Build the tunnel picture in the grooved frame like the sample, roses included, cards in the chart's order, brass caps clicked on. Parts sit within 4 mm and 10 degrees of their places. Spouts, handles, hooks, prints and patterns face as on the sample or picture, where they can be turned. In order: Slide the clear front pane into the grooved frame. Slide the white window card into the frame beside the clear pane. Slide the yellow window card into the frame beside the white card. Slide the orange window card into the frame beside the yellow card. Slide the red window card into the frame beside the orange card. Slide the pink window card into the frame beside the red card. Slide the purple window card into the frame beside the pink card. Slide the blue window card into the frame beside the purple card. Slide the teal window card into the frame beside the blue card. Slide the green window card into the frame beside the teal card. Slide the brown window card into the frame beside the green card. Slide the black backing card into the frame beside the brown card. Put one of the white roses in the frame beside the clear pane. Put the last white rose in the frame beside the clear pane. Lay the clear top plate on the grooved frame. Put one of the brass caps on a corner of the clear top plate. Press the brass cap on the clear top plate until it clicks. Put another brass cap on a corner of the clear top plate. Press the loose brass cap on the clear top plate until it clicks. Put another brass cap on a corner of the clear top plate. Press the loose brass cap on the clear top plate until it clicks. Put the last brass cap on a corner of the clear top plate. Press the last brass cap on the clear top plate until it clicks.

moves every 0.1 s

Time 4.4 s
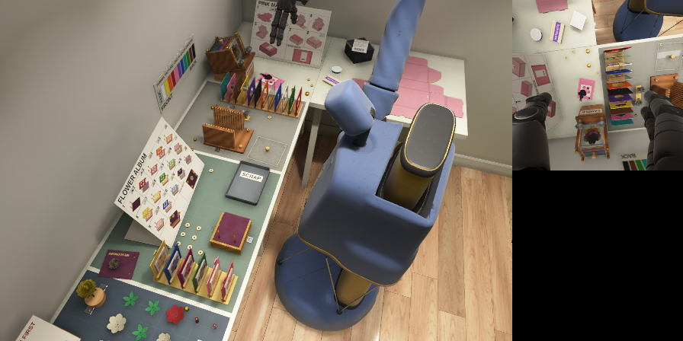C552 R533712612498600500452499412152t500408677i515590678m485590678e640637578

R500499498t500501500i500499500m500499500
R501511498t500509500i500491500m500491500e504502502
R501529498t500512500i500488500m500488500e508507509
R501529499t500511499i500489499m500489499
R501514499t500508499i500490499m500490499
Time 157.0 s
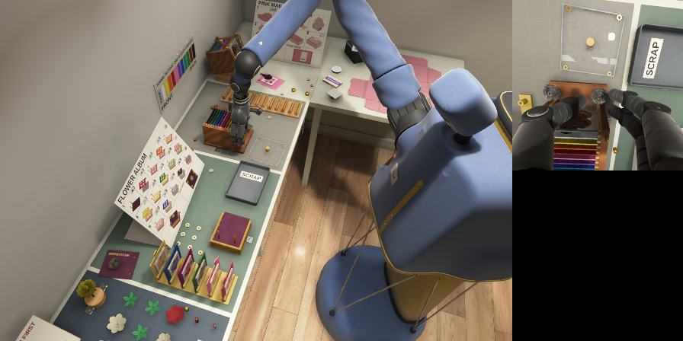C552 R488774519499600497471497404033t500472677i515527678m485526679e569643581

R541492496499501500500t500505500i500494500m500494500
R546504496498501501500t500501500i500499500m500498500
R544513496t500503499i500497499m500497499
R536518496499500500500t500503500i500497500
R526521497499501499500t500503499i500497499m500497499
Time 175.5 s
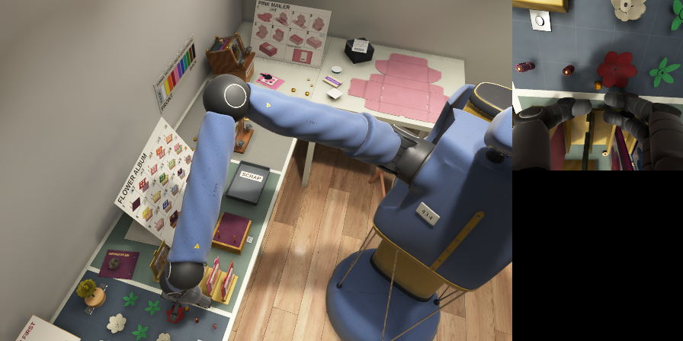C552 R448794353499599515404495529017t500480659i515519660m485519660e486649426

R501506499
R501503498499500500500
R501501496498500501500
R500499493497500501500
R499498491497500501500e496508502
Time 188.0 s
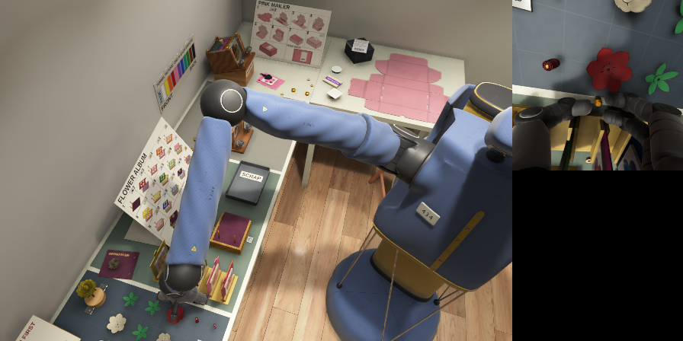C552 R444798356494598517402491517016t500480658i515519659m485519660e484653427

Ri500500501
hold
hold
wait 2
R502499501
R502500501t500504500i500496500m500496500
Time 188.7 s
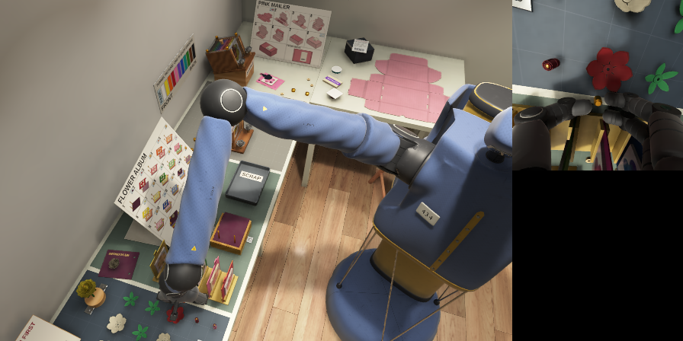C552 R444798356494598517402491517017t500480658i515519660m485519660e484653427

R501500501t500505500i500495500m500495500
R501500501
Rt500503500i500496500m500495500
Rt500503500i500496501m500495500
Rt500498500i500501501m500495500
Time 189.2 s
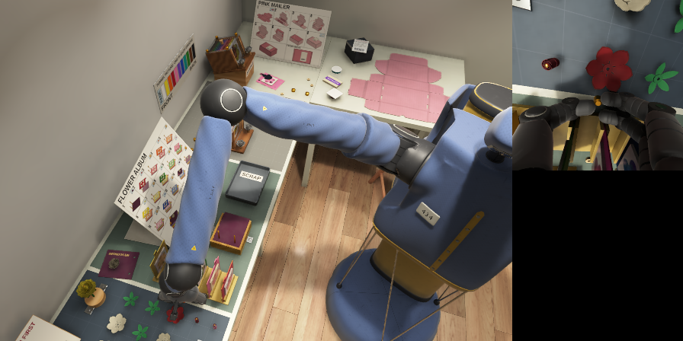C552 R443798356494598517402491517005t500485659i515514660m485513660e484653427

Rm500495500
Rm500494500
Rt500503499i500499500m500499499
Rt500506498i500497499m500498497
Rt500507497i500495498m500497496
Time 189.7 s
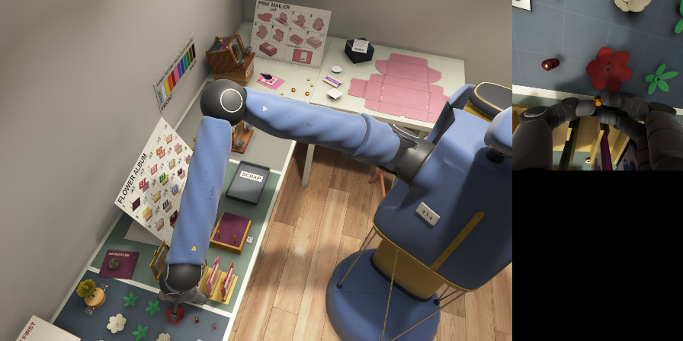C552 R443798356494598517402491517003t500486658i515514659m485509659e484653427

hold
Ri500494499m500497499
Rm500498500
Ri500494498m500499500
R502499501t500505498m500499500
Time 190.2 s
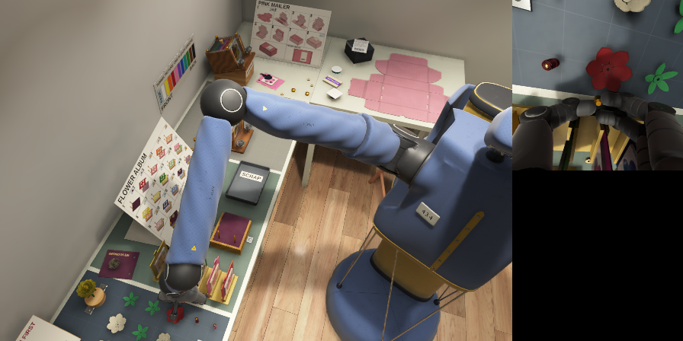C552 R443798356494598517402491517002t500486658i515514659m485508659e484653427

R502496501
R502491501
R501483500t500505497i500493497m500498500
R500476497t500504498i500494498m500499500
R499468493t500502499i500496499m500501500
